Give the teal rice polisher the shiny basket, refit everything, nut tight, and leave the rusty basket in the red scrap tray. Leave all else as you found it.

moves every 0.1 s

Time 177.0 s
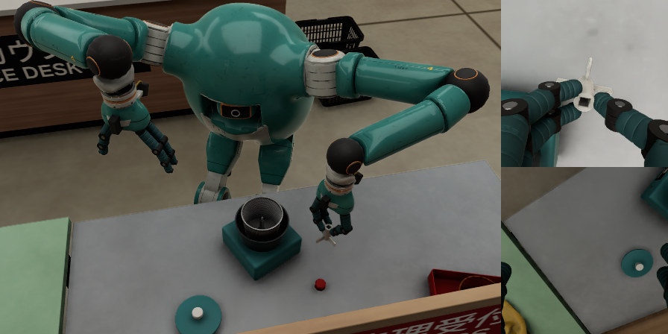C548 R444667407500600500597500474126t500425646i512574647m488574647e392626459 L546719402500600499565500424009t500516645i512490647m488490646e612650437

L474454502t500489496i500509497
L473454502501499500500t500488495i500510496m500509496e482482486
L472456501t500487495m500510496
L468465501
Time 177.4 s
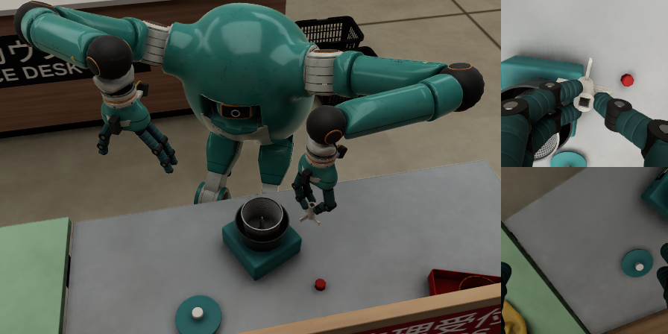C548 R444667407500600500597500474126t500425646i512574647m488574647e392626459 L534699402500600500566500425008t500515645i512490647m488491646e604643431

L462476502
L456488503
L454498503t500492496i500507497m500507497e461485478
L460508502500499500500e465489482
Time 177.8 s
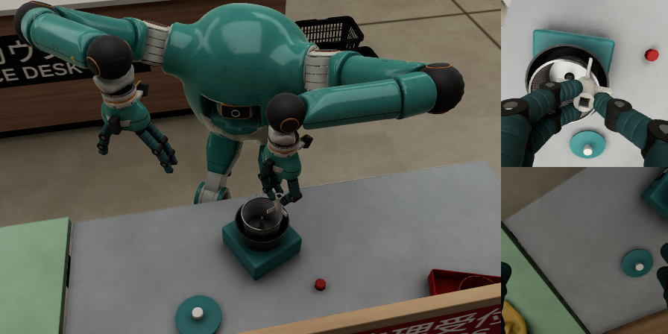C548 R443667407500600500597500474126t500425646i512574647m488574647e392626459 L515696403500600500566500425008t500515645i512490647m488491646e589636421

L470515501
L483519500t500491497
L493519500
L498512501
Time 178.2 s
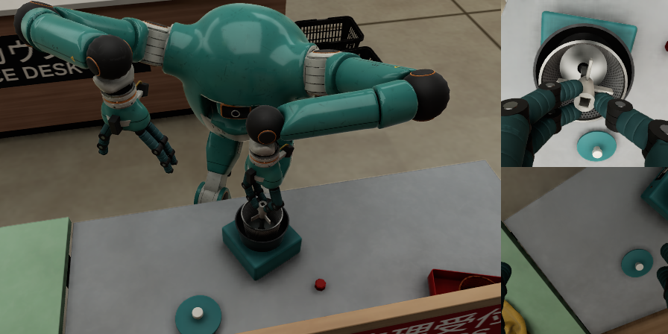C548 R444667407500600500597500474126t500425646i512574647m488574647e392626459 L508703403501600500567500426008t500516645i512490646m488491646e581636416

hold
hold
hold
L500500499500498501500
L500501499500495500500
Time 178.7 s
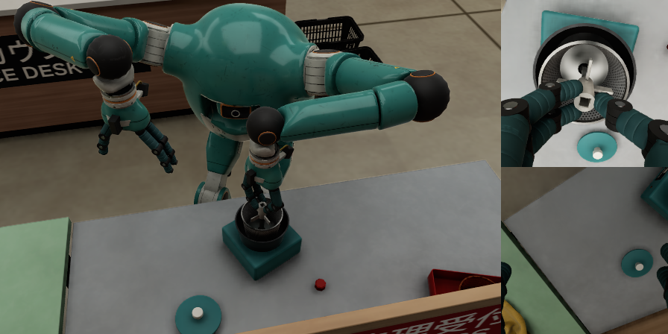C548 R444667407500600500597500474126t500425646i512574647m488574647e392626459 L508704403500600500568500426008t500516645i512490646m488491646e581636416

L500503500500495500500
L500505500
L500506500
L500505500
